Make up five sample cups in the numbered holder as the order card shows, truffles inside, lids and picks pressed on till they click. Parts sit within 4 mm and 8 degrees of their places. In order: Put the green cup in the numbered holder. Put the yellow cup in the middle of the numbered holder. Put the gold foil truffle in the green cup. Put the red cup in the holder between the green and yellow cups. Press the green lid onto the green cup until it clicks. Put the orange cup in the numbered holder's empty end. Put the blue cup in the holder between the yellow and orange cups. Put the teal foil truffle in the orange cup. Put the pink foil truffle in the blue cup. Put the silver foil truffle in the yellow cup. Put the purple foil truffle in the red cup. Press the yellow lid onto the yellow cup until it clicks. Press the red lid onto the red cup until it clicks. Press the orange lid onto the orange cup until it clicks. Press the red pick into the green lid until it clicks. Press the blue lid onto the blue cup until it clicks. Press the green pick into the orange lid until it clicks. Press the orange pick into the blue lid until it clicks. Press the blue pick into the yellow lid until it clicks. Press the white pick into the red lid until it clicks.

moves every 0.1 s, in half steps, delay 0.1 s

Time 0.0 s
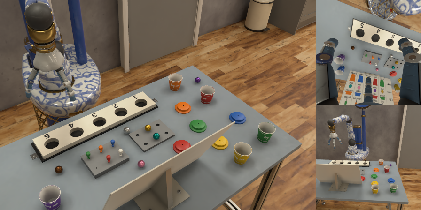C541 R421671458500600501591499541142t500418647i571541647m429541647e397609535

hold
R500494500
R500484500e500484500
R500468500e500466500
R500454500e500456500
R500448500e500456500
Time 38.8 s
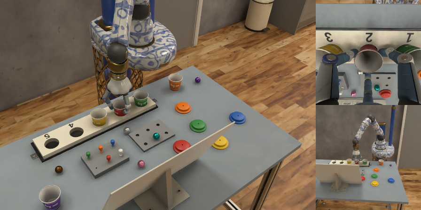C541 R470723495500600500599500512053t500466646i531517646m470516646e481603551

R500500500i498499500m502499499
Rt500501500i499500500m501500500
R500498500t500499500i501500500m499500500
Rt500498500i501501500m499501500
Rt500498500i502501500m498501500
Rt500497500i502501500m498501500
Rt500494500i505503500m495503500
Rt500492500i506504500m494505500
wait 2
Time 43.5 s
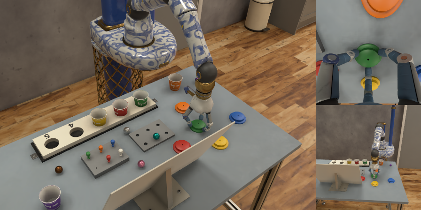C541 R548733482500600500599500512052t500468646i530517646m470517646e519623542

hold
R494478502e500486510
R486454506e491468520
R462432517e475446529
R437426526e459432539
R419428532
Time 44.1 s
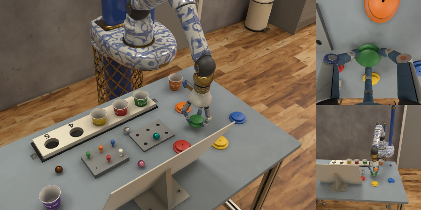C541 R545725484500600500599500512051t500468646i530517647m470517647e517617545

R413434538
R407442539
R401454541
R397472543
R395490543
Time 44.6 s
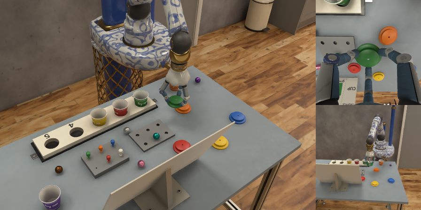C541 R522709494501600499599500512051t500468646i530517647m471517647e502600558

R395504545
R397510543
R415510536
R437510526
R468506513
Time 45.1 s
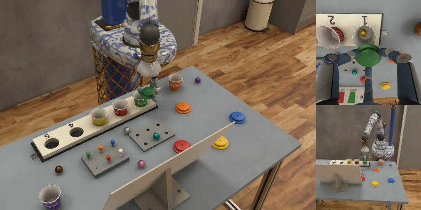C541 R496709505501600500599499512051t500468646i530517647m471517647e491593566

R490502506
hold
R500500500
R498500500
R492508512
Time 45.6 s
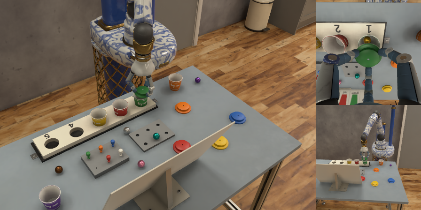C541 R492710507500600500599500512051t500468646i530517647m471517647e490593567

R487518522
R487520520
R494516512
R498512504
R500510500
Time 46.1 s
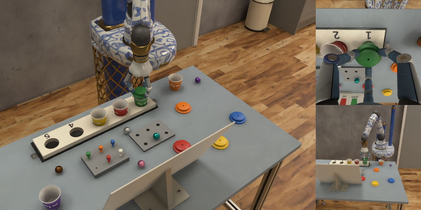C541 R489714511500600500599500512051t500468646i530517647m471517647e489592567

R500512500
R500516500
R500518500
R500520500
R500524500
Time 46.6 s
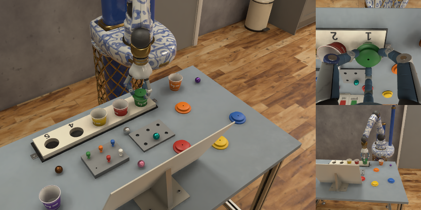C541 R489717511500600500599500512051t500468646i530517646m471518646e489593565

R500526502
hold
R500524500
R500516500
R500504502
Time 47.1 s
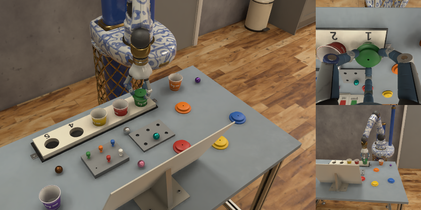C541 R489717511501600500599499512052t500468646i531517646m471518646e489594564

R500494502
R500486500
R500484500
R500488500
hold
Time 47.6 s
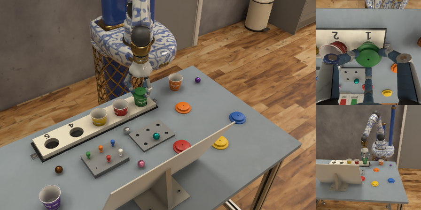C541 R489714511500600500599500512051t500468646i530517647m471518647e489593566

hold
hold
hold
hold
R500508500m511493496
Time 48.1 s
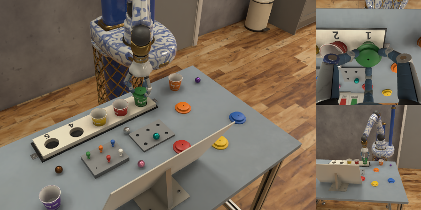C541 R489714511500600500599500512051t500468646i530517647m471518647e489593567

R500514498t500503499i492496498m507495498
R500512498t500497500i499500499m500499499
R500506500t500494501i503502500m497502500
R500500500t500494501i504503500m496502500
R500498500
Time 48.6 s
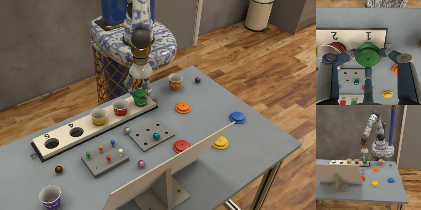C541 R489716511500600500599500512055t500464646i531517646m469518646e489593565

Ri502501500
R500498500
R500498500
hold
R500498502t500497500i502502500m498501500
R504482504t500492500i507504500m493504500
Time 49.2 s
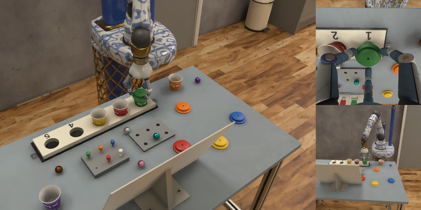C541 R489716511500600500599500512061t500461647i534519646m467519646e489593565

R514466512t500488500i510506500m489506500
R539470535
R562482558
R576490570
R578494574i501501500
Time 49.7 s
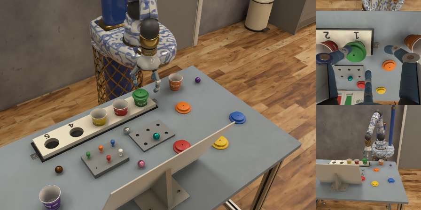C541 R499710519500600500599500512085t500449647i543525646m456525647e491589574

R576506572
R576520572
R574528570
R572528568
R558522556
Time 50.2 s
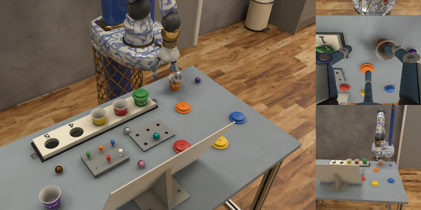C541 R519714538499600500599501512086t500449647i544525646m456525646e495587582

R543516539
R521508521
R508502508
hold
hold
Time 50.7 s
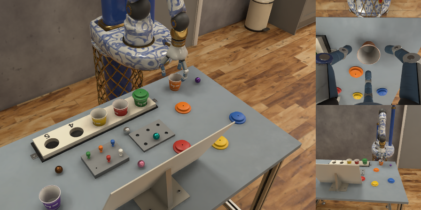C541 R527717545499600500599501512086t500449647i544525646m456525646e499588583

R500518496t500503500i498498500m503499500
R502534496t500508500i493496500m508496500
R502534496t500512500i490494500m511494500
R500526500t500512500i489494500m510494500
R500520502t500512500i490494500m510494500
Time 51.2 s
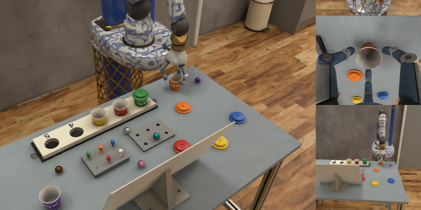C541 R527723545499600500599501512068t500458647i537521647m464521647e502590578

R500514500t500502499i496498500m503498500
Rt500505499i495497499m506497499
Rt500508497i491495497m509495497
Rt500510498i489494497m512493497
hold
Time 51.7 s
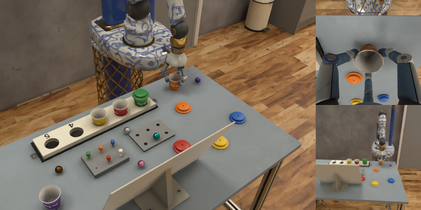C541 R527725545500600500599500512052t500467646i530517646m471517646e504591575

Ri490494497m510494497
hold
R500496500t500507498i491495497m508495497
R500482500t500506498i493496498m507496498
R500462498t500505498i494496498m506497498
R502438496t500504499i495497499m505498499
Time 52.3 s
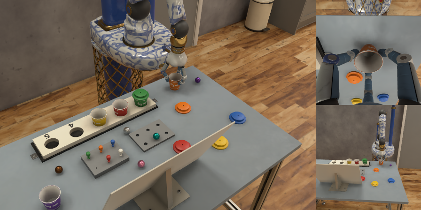C541 R527724545500600500599500512050t500467646i529517646m472516646e503590577

R506420492
R508412490i495497499
R512416486t500503499m504498499
R516444482i495497499
R519474479
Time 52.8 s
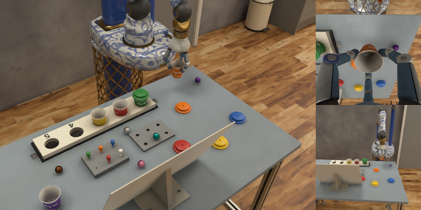C541 R529704543500600500599500512051t500467646i530517646m471517646e494585590

R512492484i496497499
hold
hold
Ri496498499
hold
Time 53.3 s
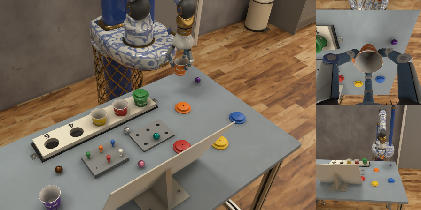C541 R532700540500600500599500512052t500466646i530517646m471517646e494586590

B500498500
B500493500
R500500498 B500487500
B500482500
B500477500
B500472500
